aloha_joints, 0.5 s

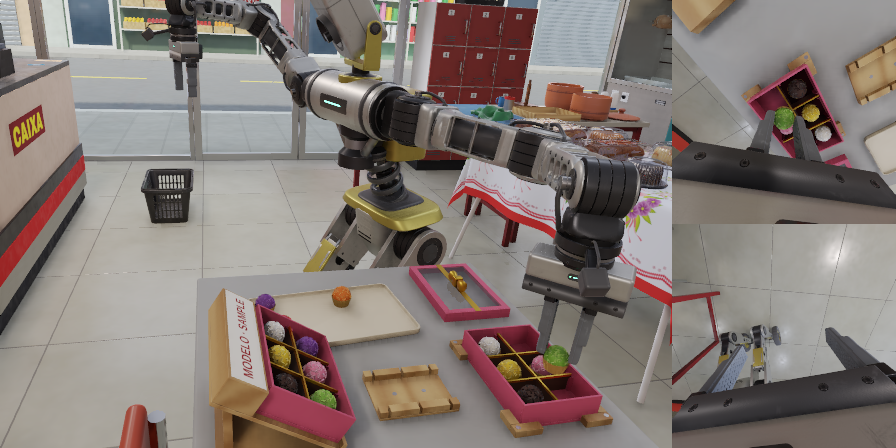R joints -8 122 25 106 -55 95 -153, 352 -354 242, 0 0 -100, 0 -100 0, 110. L joints 95 98 -84 51 -97 98 -19, 212 741 83, 1 -1 -100, 46 -89 1, 27. Torso joints 322. Camera 748 1056 455, -49 -78 -38, -86 51 6
[1.652, 1.707, -1.469, 0.899, -1.685, 1.705, -0.338, 0.24, -0.134, 2.125, 0.441, 1.858, -0.964, 1.652, -2.665, 1.00, 0.322]

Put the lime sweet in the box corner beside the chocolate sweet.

[1.585, 1.691, -1.597, 0.795, -1.561, 1.557, -0.420, 0.23, -0.135, 2.126, 0.441, 1.858, -0.964, 1.652, -2.665, 1.00, 0.322]
